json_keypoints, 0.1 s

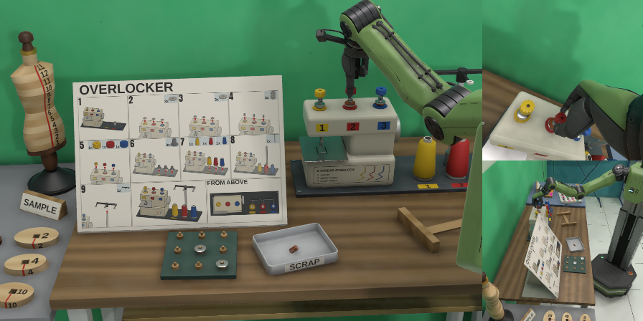R 600 -537 248, 0 0 -100, 45 -90 0, 13, tips 15 28 125, 15 67 125, 6 43 74, -10 40 66. Base. Camera -72 757 856, 54 -69 -48, -80 -60 -3
{"arm": {"points": [600.1, -537.0, 368.1, 592.5, -522.3, 248.1, 607.2, -551.7, 248.1], "thumb": [15.5, 27.5, 124.6], "index": [15.2, 67.4, 125.2], "middle": [6.2, 43.4, 74.0], "ring": [-10.1, 40.2, 66.1]}, "base": [0.0, 0.0, 0.000]}

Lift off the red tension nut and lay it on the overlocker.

{"arm": {"points": [600.1, -537.1, 368.0, 593.7, -525.0, 248.0, 605.9, -549.5, 248.0], "thumb": [14.5, 32.5, 124.6], "index": [15.2, 63.4, 125.2], "middle": [6.1, 43.5, 74.0], "ring": [-10.0, 40.3, 66.1]}}
